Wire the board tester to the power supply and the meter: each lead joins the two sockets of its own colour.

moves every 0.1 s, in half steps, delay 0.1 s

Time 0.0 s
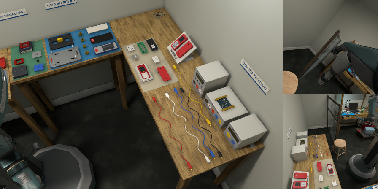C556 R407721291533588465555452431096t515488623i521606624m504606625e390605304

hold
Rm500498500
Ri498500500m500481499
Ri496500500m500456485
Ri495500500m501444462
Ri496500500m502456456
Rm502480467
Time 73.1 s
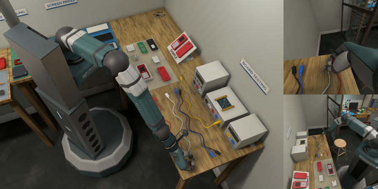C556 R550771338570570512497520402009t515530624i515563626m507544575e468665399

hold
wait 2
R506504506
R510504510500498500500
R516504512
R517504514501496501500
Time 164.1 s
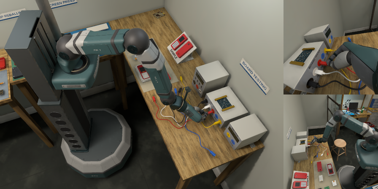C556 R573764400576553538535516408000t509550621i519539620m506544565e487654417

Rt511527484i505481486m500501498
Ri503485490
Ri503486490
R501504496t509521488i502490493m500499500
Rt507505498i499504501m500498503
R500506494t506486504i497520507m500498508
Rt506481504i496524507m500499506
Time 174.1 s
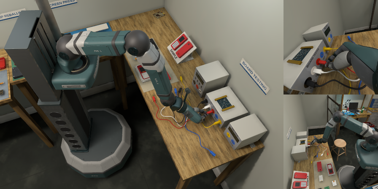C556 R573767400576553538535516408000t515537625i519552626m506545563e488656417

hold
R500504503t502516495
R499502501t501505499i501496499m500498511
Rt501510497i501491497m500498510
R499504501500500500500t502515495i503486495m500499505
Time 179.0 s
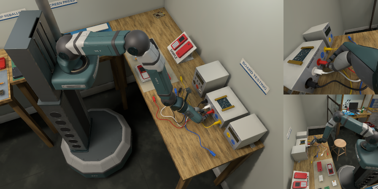C556 R574766400575554538535517408000t513538624i516553626m507544563e488656417

R511498505
R514498505
R517498505
R517498505
R519498507
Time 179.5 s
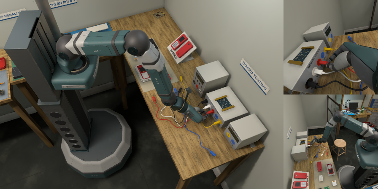C556 R574766400575554538535517408000t512538624i516553626m507545563e488656417

R520498508
hold
hold
hold
R520498508t505516495i503482493
R521498509t505516494
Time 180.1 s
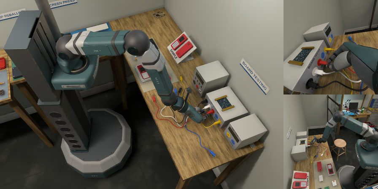C556 R574766400575554539535517408000t512538624i516553626m507545563e488656417

R523498511
R520500511499498499500t504518494m500501500
hold
Rt505514496i496491496
Rt506510497i495493497m500500501
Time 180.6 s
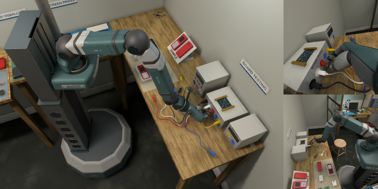C556 R576764401575553539536516408000t510540623i523547624m507545562e488656418

Rt507504499i496497498m500499502
Rt509506499i499495498m500499504
hold
R504516504t510509499m500499504
R499508501
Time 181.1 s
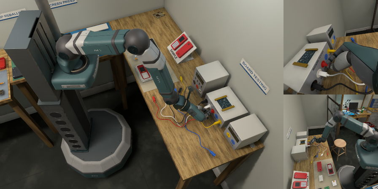C556 R577763401576552539536516408000t506539623i517548625m506544566e488655418

R496498499
R493490496501502501500
R487480493t506506499m500500501
R474464486500504500500t504501500i500501500m500500502
R463452484500504500500t504493500i499510501m500500504
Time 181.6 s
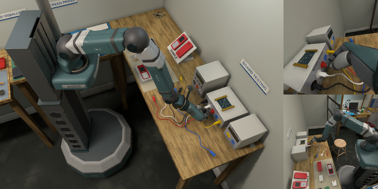C556 R574760400576553538535517408000t511541624i517548624m506543569e485650418

R463452484500504500500t504489500i498517501m500500505
R473464488500504500500t504489500
R486482495
R496494499
hold
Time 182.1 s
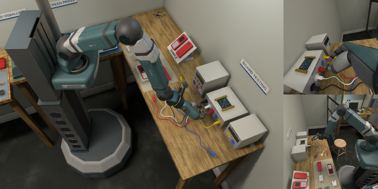C556 R567751397577553536532516407009t515530624i515564626m506543574e481642417

hold
R498504484500502500500t500496501i500504500
R496508466501506501500
R494510439503512503500t500497500i500503500
R492512415504516504500
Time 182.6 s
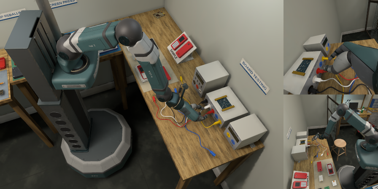C556 R567752393577553534530517406014t515527625i515567626m507544574e481642415

R490510400504518504500
R489508393506520503500
R487512394506520503500
R488520397506518503500
R489534404504516501500
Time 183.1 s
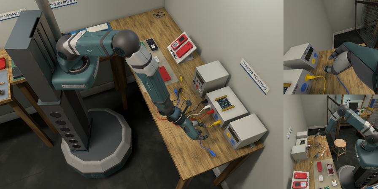C556 R565755365581554523512523403015t515525624i515568626m507544574e478648402

R489546415504514501500
R490542438503510503500
R493528461501506501500
R495514479
R497504492
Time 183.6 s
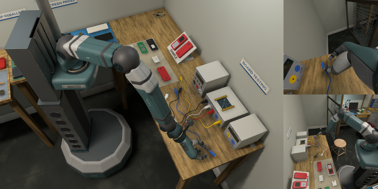C556 R563764349582555516502526403015t515525624i515568626m507544574e478657395

hold
hold
R516506504
R534512508500496500500
R544520512500494500500
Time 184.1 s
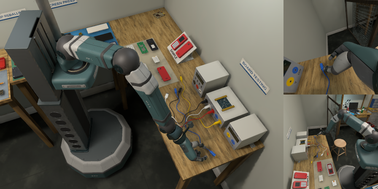C556 R565766349582555517503526403015t515525624i515568626m507544574e479660396

R541524512500494500500
R527528509
R513528507499498499500
R512520508496496499500
R517510514492492500500
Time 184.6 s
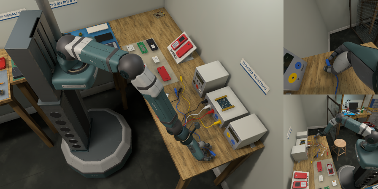C556 R573772351581555520507525403015t515525624i515568626m507544574e482669397

R519504521487488499500
R519504524483486498500
R519504526480486498500
R518504528479486496500
R515504528484488496500
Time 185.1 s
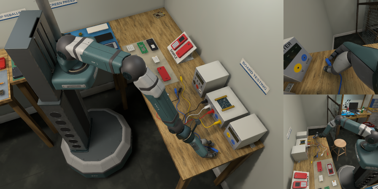C556 R578773357580557521518510402015t515525624i516568626m507544574e485672400

R513502529490490499500
R512502531496492499500
R511502529i499500499
R506500525500496500500
R505500521500496500500
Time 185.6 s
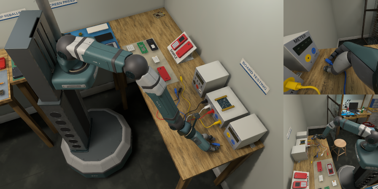C556 R581774364579557523525504403016t515526624i515568625m507544574e486673403

R503500514i499500500
hold
hold
hold
R499506501497500492500
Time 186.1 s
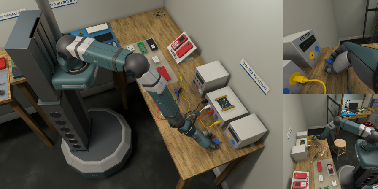C556 R581774367579557524526503404016t515525624i515568625m507544574e487673403

R496508502494500483500t500504500i501496500
R497506500495500487500
R500504500
Rt499504500i500496500
hold
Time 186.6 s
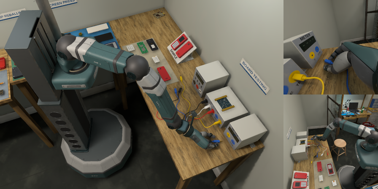C556 R581774367583551522526498404011t517528624i516565625m507543574e487676403

Rt498504500i500496500
Rt498504500i500496500
Rt498504500i500496500
Rt498505500i500496500
Rt498505500i500495500
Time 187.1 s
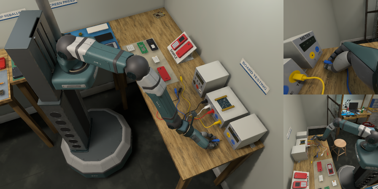C556 R581774367583551522526498404004t517533625i516561625m507543574e487676403

Rt498505500i500495500
Rt499504499i501496499
Rt500512496i502489496m500500498
Rt500519492i503482492m500500497
Rt500521491i503480491
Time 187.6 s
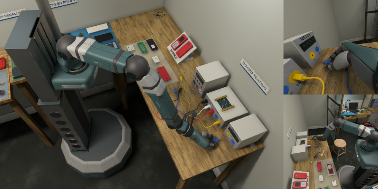C556 R581774367583551522526498404000t517536625i516558626m507544573e487676403

R499492499t501521491i504479491m500500497
R500482500t501521492m500500497
R501464499t500518494i503482493m500500497
R501454499t500511496i502488496m500500497
R500460500t500509497i502490497m500500497
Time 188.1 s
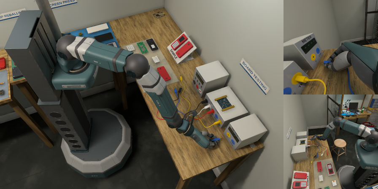C556 R581769367583551522526498403000t516537624i516558625m507544569e486670403

R501472501m500500497
R501486501m500500497
Rm500500497
hold
hold
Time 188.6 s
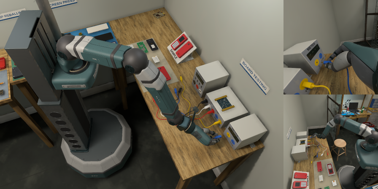C556 R581764367583551522526498404000t516536624i516558626m507544564e486667404

R493492507501500501500t501510497m500501499
R485484519
R474478539503498503500
R466478556506496506500
R465486569506494506500t501511497i501489496
